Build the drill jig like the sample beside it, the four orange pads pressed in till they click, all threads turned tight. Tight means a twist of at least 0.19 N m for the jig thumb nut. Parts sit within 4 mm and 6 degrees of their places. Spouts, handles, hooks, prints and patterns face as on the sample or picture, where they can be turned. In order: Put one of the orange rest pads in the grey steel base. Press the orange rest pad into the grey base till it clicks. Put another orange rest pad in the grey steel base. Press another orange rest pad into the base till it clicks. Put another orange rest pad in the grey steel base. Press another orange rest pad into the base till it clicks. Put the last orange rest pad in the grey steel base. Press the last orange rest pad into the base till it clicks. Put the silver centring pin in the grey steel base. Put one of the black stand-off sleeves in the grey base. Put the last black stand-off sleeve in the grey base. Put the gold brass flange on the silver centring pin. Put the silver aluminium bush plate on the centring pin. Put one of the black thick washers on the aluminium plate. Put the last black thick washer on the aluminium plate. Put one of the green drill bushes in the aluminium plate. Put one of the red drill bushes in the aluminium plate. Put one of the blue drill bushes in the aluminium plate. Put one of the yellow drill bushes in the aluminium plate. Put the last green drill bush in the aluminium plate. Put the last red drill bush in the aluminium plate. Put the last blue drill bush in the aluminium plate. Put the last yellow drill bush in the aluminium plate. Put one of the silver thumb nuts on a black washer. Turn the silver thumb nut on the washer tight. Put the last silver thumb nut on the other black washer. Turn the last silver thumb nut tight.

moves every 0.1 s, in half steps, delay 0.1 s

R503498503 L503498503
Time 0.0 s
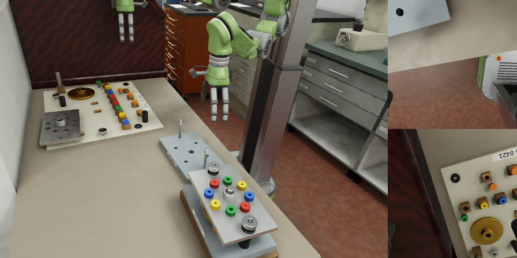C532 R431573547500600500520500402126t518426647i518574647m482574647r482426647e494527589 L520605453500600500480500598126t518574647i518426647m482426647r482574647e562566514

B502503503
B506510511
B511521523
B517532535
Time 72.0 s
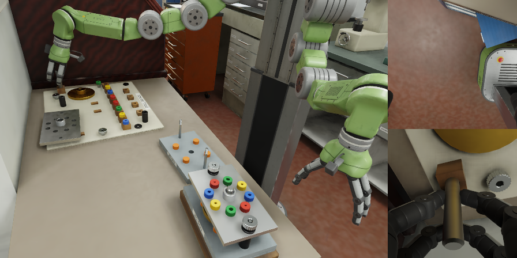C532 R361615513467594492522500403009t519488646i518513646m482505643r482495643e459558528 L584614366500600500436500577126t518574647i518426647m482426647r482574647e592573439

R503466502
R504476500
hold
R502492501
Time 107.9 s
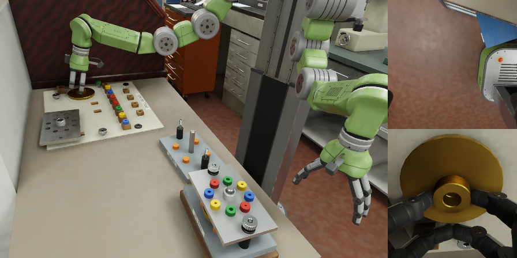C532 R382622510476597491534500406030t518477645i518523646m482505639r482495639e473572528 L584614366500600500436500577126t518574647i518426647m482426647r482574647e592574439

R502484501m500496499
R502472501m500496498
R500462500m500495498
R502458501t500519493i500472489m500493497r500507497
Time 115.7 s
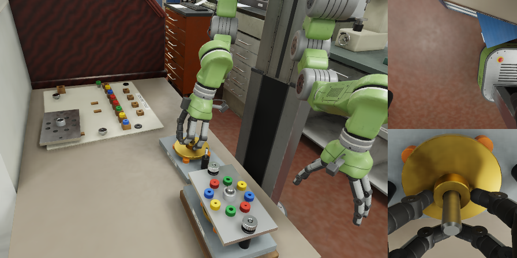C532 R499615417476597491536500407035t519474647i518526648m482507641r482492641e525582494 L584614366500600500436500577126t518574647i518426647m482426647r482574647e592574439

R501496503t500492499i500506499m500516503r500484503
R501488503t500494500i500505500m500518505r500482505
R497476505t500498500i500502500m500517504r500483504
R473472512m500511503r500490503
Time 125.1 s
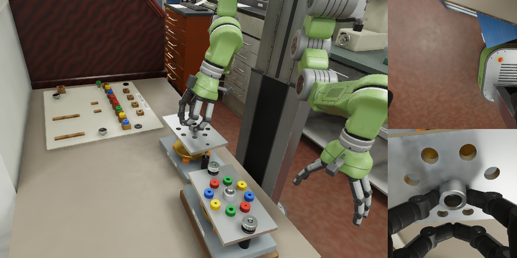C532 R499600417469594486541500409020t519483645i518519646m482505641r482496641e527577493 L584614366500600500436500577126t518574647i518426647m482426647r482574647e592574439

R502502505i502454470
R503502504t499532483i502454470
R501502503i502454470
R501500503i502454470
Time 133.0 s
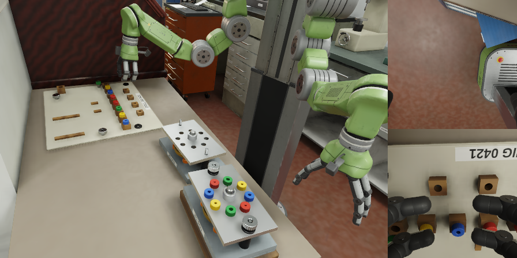C532 R432613519485598491544499410036t519474630i518526630m482526631r482474630e511584535 L584614366500600500436500577126t518574647i518426647m482426647r482574647e592574439

R458524595504500497500
R465534583504500497500
R477542558
R489538528
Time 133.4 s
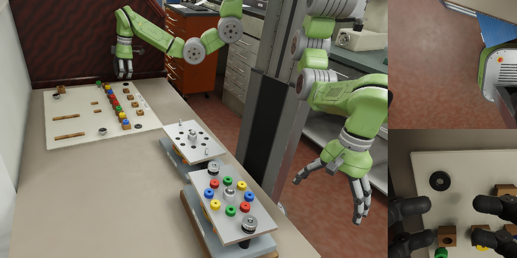C532 R423619541488599493544499410036t519474630i518526630m482526631r482474630e503584540 L584614366500600500436500577126t518574647i518426647m482426647r482574647e592574439

R498524508502500501500
R502510501
hold
hold
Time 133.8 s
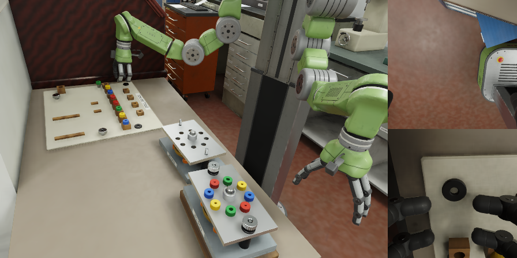C532 R422624543488599494544500410036t519474630i518526630m482526631r482474630e503585541 L584614366500600500436500577126t518574647i518426647m482426647r482574647e592574439

hold
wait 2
R501498498
hold
hold
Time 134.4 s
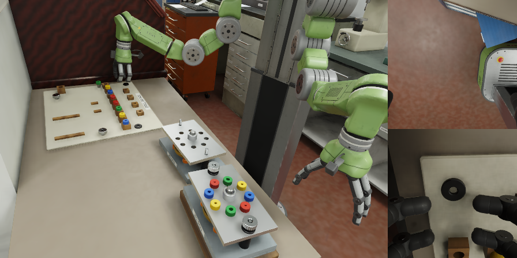C532 R422624543487599494544500410036t519474630i518526630m482526631r482474630e503585541 L584614366500600500436500577126t518574647i518426647m482426647r482574647e592574439

hold
R502510501
R502522501
R502528501
R502524501t500503500i500497500m500497500r500502500
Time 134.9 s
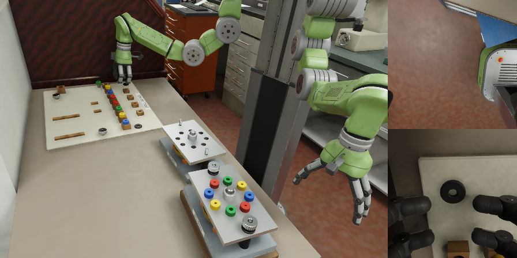C532 R422626543488599494544500410036t519474630i518526630m482526631r482474630e503586541 L584614366500600500436500577126t518574647i518426647m482426647r482574647e592574439

R502516501t500509500i500492500m500491500r500508500
R502508501t500506500i500494500m500494500r500506500
Rt500501499i500497499m500497498r500503499
Rt500501498i500495498m500496497r500504498
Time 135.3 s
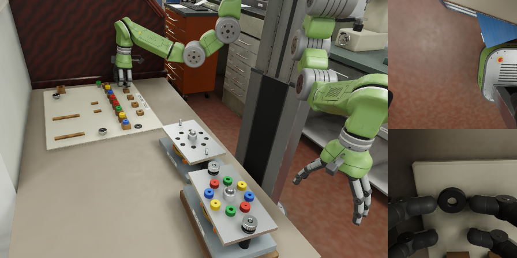C532 R422630542487599494544500410025t519480630i518522630m482521631r482479630e504587541 L584614366500600500436500577126t518574647i518426647m482426647r482574647e592574439

Rt500501499m500497498
hold
Rt500502500i500497500m500498500r500503500
Rt500503500i500496500m500498500
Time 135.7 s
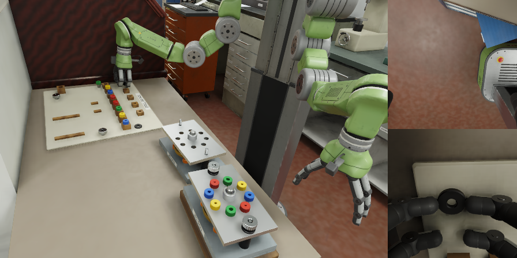C532 R422630543487599494544500410022t519481629i518519629m482517628r482482629e504587541 L584614366500600500436500577126t518574647i518426647m482426647r482574647e592574439

Rm500498500r500502500
R502498501t500503500i500495499m500498500r500502500
R502494501t500504499m500498500
R502488501m500498500r500502500
R500478500t500504499i500494498m500498500
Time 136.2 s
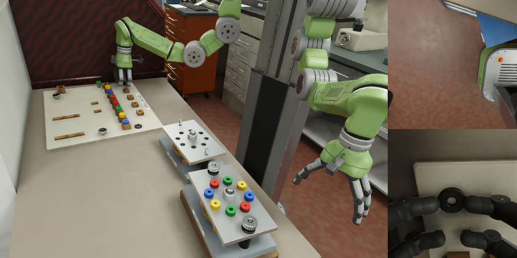C532 R422629543488599494544500410020t519482630i518518630m482515628r482485629e504587541 L584614366500600500436500577126t518574647i518426647m482426647r482574647e592574439

R500472500i500495498
R502472501t500503499i500496499m500501501r500499501
R502474501
R502482501
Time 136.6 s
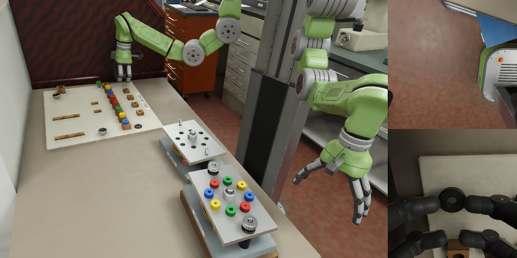C532 R422624543487599494544500410020t519482631i518518630m482514629r482486629e503586541 L584614366500600500436500577126t518574647i518426647m482426647r482574647e592574439

hold
hold
R502500501
R503498499
R508490491
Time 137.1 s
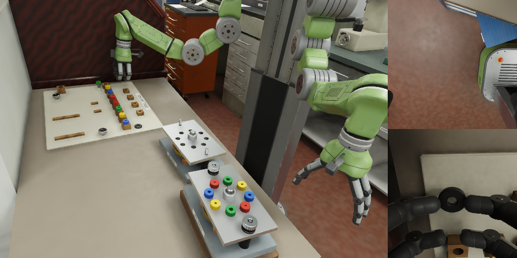C532 R422623543487599494544500410020t519482631i518518631m482515629r482485629e502585541 L584614366500600500436500577126t518574647i518426647m482426647r482574647e592574439

R516480479
R535472451
R550472423
R559474407500502500500
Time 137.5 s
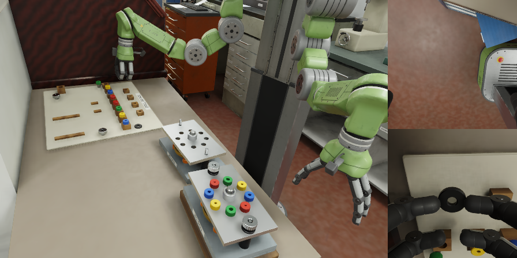C532 R426619535487599494544500410020t519482631i518518631m482515629r482485629e505585539 L584614366500600500436500577126t518574647i518426647m482426647r482574647e592574439

R562478402
R563480400i500495498
R563482400m500499499r500501499
R562482402t500505498i500493497m500497499r500502499
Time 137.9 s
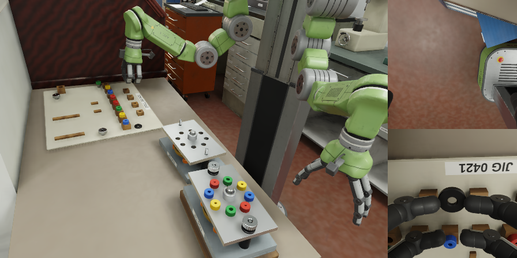C532 R439614515487599495543501410020t519482631i518518631m482515629r482485629e514585535 L584614366500600500436500577126t518574647i518426647m482426647r482574647e592574439

R564482403498502499500r500503499
R564482403
R563482400
R563482400
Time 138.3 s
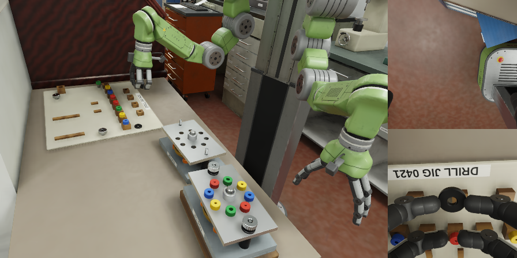C532 R452611495486599495542501409020t519482631i518518631m482512628r482488628e519585532 L584614366500600500436500577126t518574647i518426647m482426647r482574647e592574439

R563482400
R562480402498502499500
R564482403
R564480403
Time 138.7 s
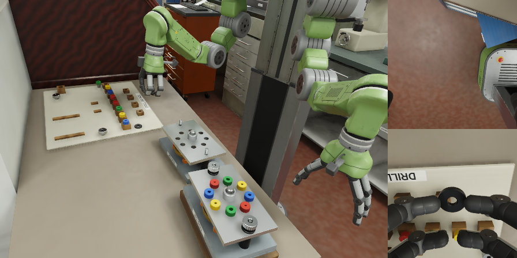C532 R464607474486599495542501409020t519482631i518518631m482512628r482488628e520583527 L584614366500600500436500577126t518574647i518426647m482426647r482574647e592574439

R562480402
R562482402498502499500
R562482402
R560486405
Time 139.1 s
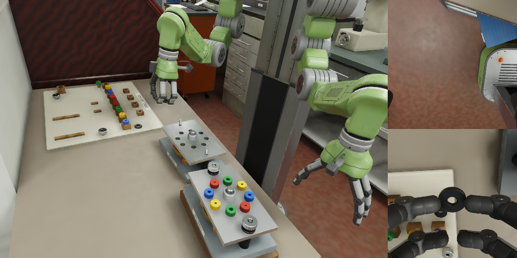C532 R477604453486599495541501409020t519482631i518518631m482512628r482488628e519578517 L584614366500600500436500577126t518574647i518426647m482426647r482574647e592574439

R556488412497500498500
R546498430
R532506451
R515514478
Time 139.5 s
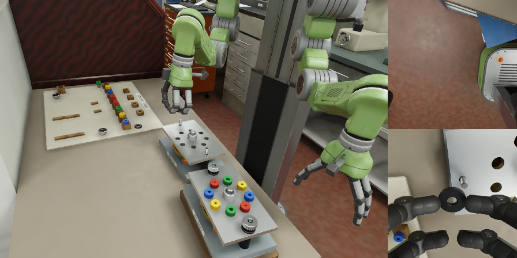C532 R488603436487599495540501408020t519482631i518518631m482512628r482488628e520575506 L584614366500600500436500577126t518574647i518426647m482426647r482574647e592574439

R503516495i500494498m500501501r500499501
Rt500503498i500495498m500502501r500498501
R500504504
Re506460515
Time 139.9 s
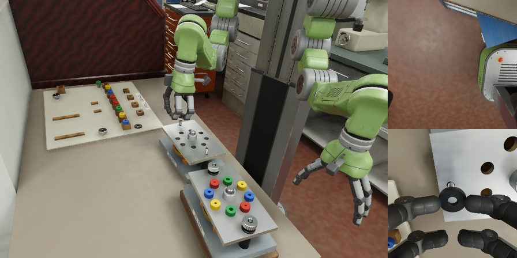C532 R489605434487599494540500409020t519482631i518519631m482513629r482487629e520578503 L584614366500600500436500577126t518574647i518426647m482426647r482574647e592574439

Re504460514
Re504458514
Re504458514
R498498503
hold
R500498504
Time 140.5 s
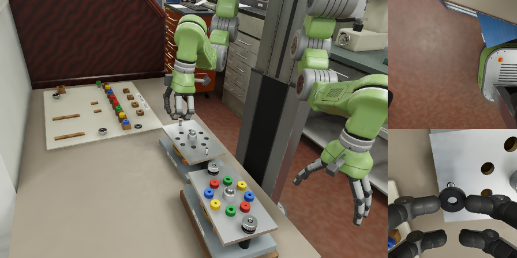C532 R489606435487599494541500409020t519482631i518519631m482513629r482486629e520578504 L584614366500600500436500577126t518574647i518426647m482426647r482574647e592574439

hold
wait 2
R498506503
R498514503
R500516504
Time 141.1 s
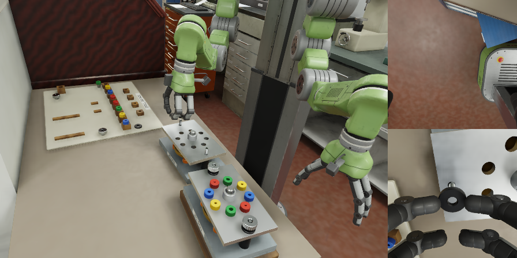C532 R489606435487599494541500409020t519482631i518519631m482513629r482486629e520578504 L584614366500600500436500577126t518574647i518426647m482426647r482574647e592574439

R501510503e501502503
R501508503
R501508503
hold
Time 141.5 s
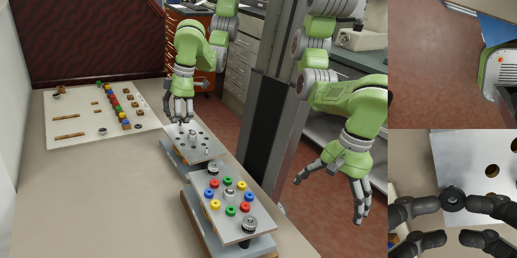C532 R489609435487599494540500409020t519482631i518519631m482513629r482486629e520580504 L584614366500600500436500577126t518574647i518426647m482426647r482574647e592574439

hold
hold
R501508503
R501516503
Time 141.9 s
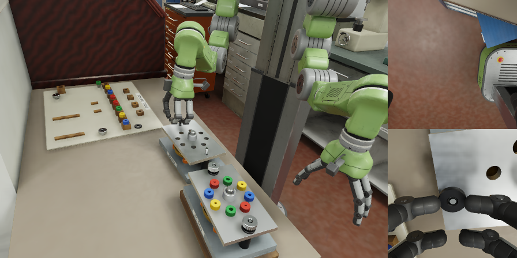C532 R489610435487599494540500409020t519482631i518519631m482513629r482486629e520580505 L584614366500600500436500577126t518574647i518426647m482426647r482574647e592574439

R501518503
R501512503t500502499i500496498
Rt500501500i500499500
Rt500499500i500501500e501484503
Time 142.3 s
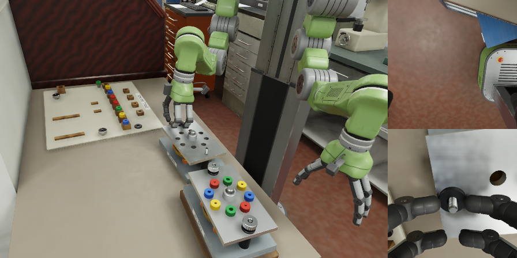C532 R489613435487599494540500409020t519482631i518519631m482513629r482486629e520582505 L584614366500600500436500577126t518574647i518426647m482426647r482574647e592574439

Rt500498500i500502500m500502500r500498500e501482503
Rt500497500i500503500m500503500r500497500
R500496504t500494500i500506500m500508501r500492501
R499494502t500492500i500508500m500511501r500489501
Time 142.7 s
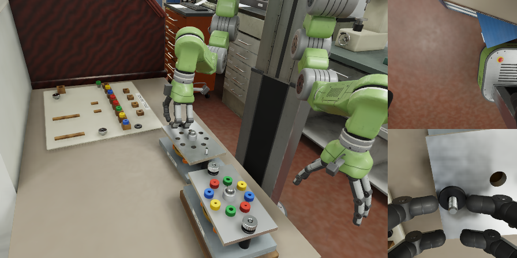C532 R489613435487599494541500409024t519480631i518521631m482515629r482485629e521581506 L584614366500600500436500577126t518574647i518426647m482426647r482574647e592574439

R499486502500494500500t500494500i500505500
R499476502500486500500
R494468503500474500500
R487468507500466500500
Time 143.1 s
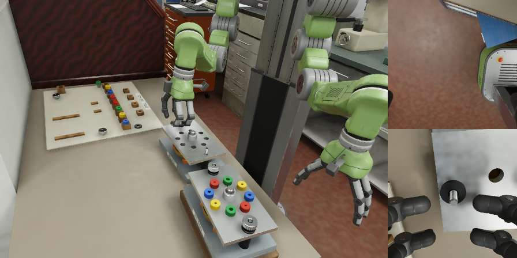C532 R489610435488599493546500411037t519473631i518526631m482525630r482475630e520579505 L584614366500600500436500577126t518574647i518426647m482426647r482574647e592574439

R478474511500460500500r500499500
R472480514500460500500
R475488511500460500500
R483496509500460500500
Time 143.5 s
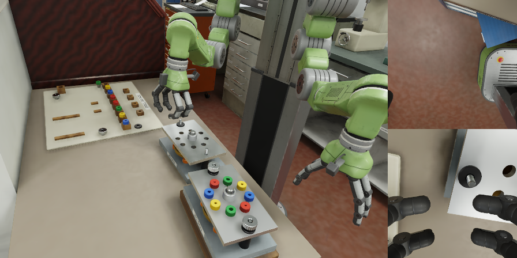C532 R484605436490599490569500428037t519473631i518526631m482526630r482474630e518576506 L584614366500600500436500577126t518574647i518426647m482426647r482574647e592574439

R489500508500460500500
R486498508500460500500
R486498508500460500500
R485502510500460500500
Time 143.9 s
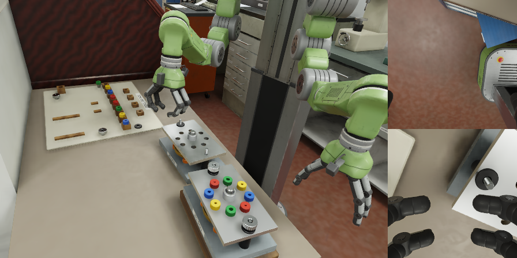C532 R481605437493599488587500451037t519473631i518526631m482526630r482474630e517575507 L584614366500600500436500577126t518574647i518426647m482426647r482574647e592574439

R481504513499460502500
R481504513499460502500
R480506514500460500500
R478508515500460500500
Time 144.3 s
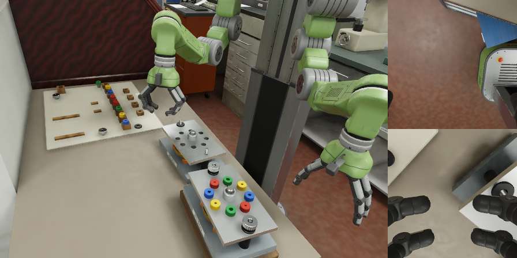C532 R478606439497599486597500478037t519473631i518526631m482526630r482474630e515574509 L584614366500600500436500577126t518574647i518426647m482426647r482574647e592574439

R474508518500460500500
R474508518500460500500
R476506518500460500500
R479508518500460500500
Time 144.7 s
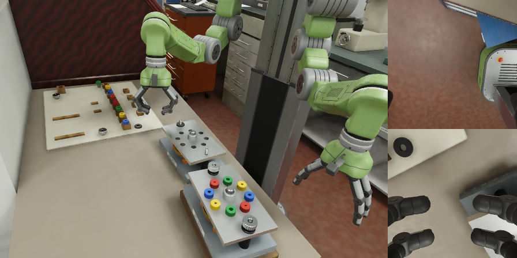C532 R473608442501599486600500506037t519473631i518526631m482526630r482474630e513573510 L584614366500600500436500577126t518574647i518426647m482426647r482574647e592574439

R481508517500460500500
R481508517499460502500
R482508515499460502500
R485510514500460500500
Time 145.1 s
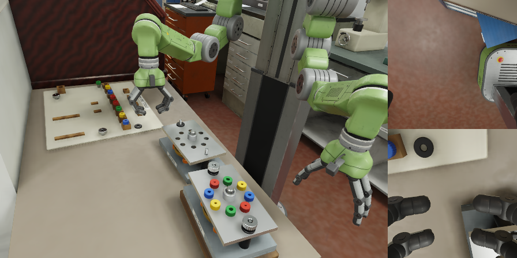C532 R468610445505599487594500535037t519473631i518526631m482526630r482474630e511572511 L584614366500600500436500577126t518574647i518426647m482426647r482574647e592574439

R488508514500460500500
R487508515500460500500
R486512517500460500500
R483516518500460500500
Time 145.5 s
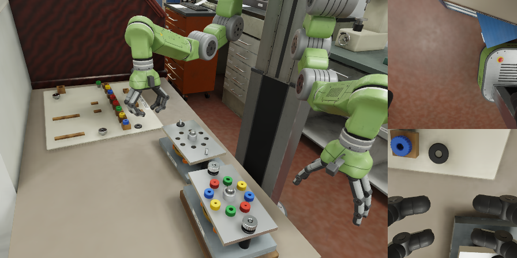C532 R466612447509599489580500560037t519473631i518526631m482526630r482474630e509570511 L584614366500600500436500577126t518574647i518426647m482426647r482574647e592574439

R477526521500460500500
R474536522499460502500
R480540519499462502500
R489538515500466500500
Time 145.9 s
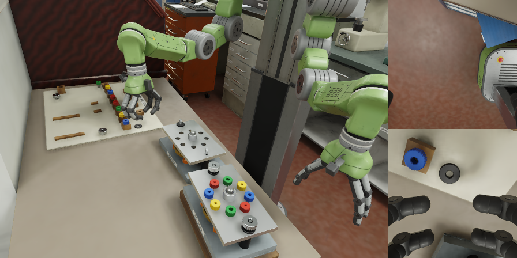C532 R461618451511599492559500580037t519473631i518526631m482526630r482474630e507569511 L584614366500600500436500577126t518574647i518426647m482426647r482574647e592574439

R495530509500476500500
R500522504500488500500
R501510503499496502500
hold
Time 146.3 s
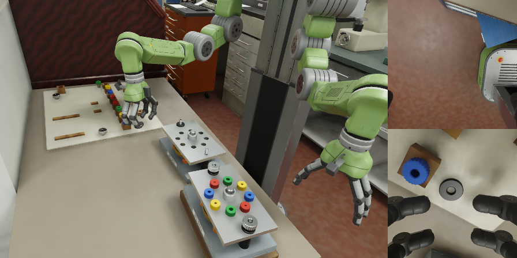C532 R460624452513599494547499588037t519473631i518526631m482526630r482474630e506571511 L584614366500600500436500577126t518574647i518426647m482426647r482574647e592574439

hold
hold
R501510503
R499522502
R500528500
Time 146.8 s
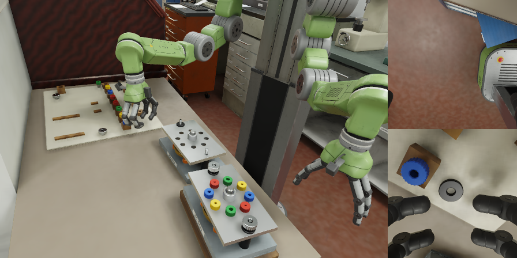C532 R460625453512599494547500588037t519473631i518526631m482526630r482474630e506571512 L584614366500600500436500577126t518574647i518426647m482426647r482574647e592574439

R500524500t500504499i500497499m500498500r500503500
R501516503t500509499i500491499m500492500r500508500
Rt500507500i500494500m500494500r500506500
R501502503t500501499i500496499m500497499r500503499
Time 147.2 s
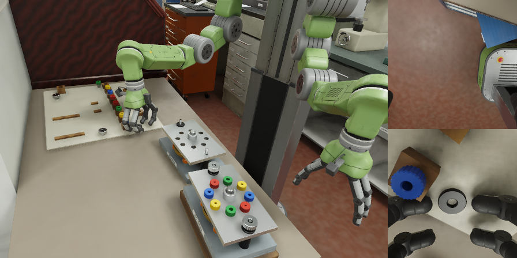C532 R460630452512599494547500588032t519477630i518524630m482524630r482476630e506573512 L584614366500600500436500577126t518574647i518426647m482426647r482574647e592574439

Rt500501499i500496498m500497498r500503498
Ri500496498m500497498r500503498
Ri500496499r500503499
Rt500502500i500496500m500497500r500503500
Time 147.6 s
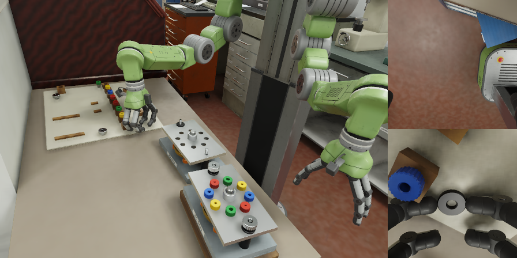C532 R460630452512599494547500588024t519480629i518520629m482519629r482480629e506573512 L584614366500600500436500577126t518574647i518426647m482426647r482574647e592574439

Rt500503500
Rm500498500r500502500
Ri500496499m500498500r500502500
R501494503t500504499i500495499m500498500
R501486503
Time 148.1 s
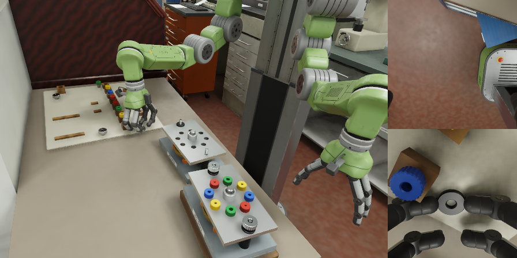C532 R460630452512599494547500588021t519481630i518518630m482515628r482485629e506573512 L584614366500600500436500577126t518574647i518426647m482426647r482574647e592574439

R501478503r500501500
R501474503i500496499m500501501r500500501
R501472503
R501474503i500496498
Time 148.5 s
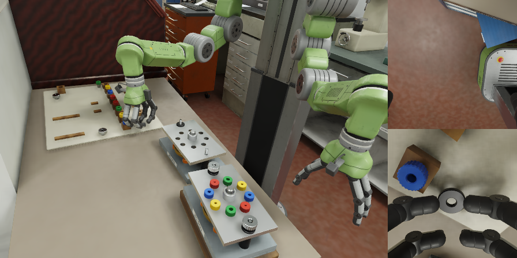C532 R460626452512599494547500588020t519482630i518518631m482515629r482485629e506572512 L584614366500600500436500577126t518574647i518426647m482426647r482574647e592574439

R502482501t500502499
hold
hold
hold
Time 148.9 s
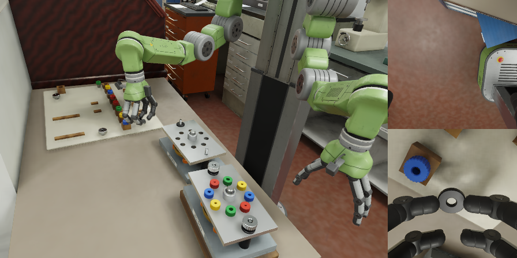C532 R460623452512599494547500588020t519481630i518518631m482515629r482485630e506571511 L584614366500600500436500577126t518574647i518426647m482426647r482574647e592574439

R502484501500502500500
R507466495500508500500
R525450475498514499500
R542446457500518500500
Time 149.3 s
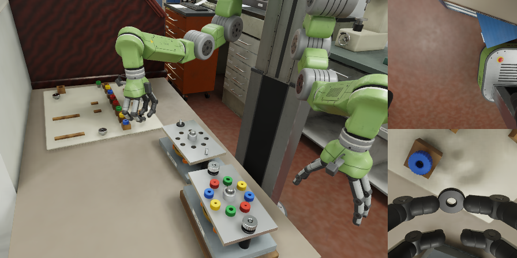C532 R461619451512599493550500587020t519481630i518518631m482515629r482485630e506569511 L584614366500600500436500577126t518574647i518426647m482426647r482574647e592574439

R548454451500524500500
R543468456500530500500
R541480456500534500500
R542484455500536500500
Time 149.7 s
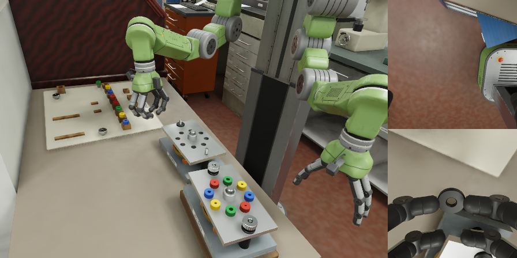C532 R470610441510599491565500576020t519481630i518518631m482515629r482485630e508567507 L584614366500600500436500577126t518574647i518426647m482426647r482574647e592574439

R549484450498538499500
R556484442498538499500
R564484435500540500500t500503499i500495497m500499499r500501499
R566484432500540500500t500504499i500494497m500497499r500502499
